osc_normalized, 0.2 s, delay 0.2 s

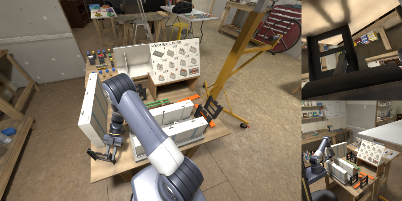R 314 264 98, -69 44 -57, -53 -85 0, 29. Base. Head -20 47. Camera 16 126 821, 64 -24 -73, -35 -94 0

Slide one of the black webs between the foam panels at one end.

[0.014, -0.008, 0.010, 0.000, 0.000, 0.000, 0.27, 0.000, 0.000, 0.000, 0.000, 0.000]
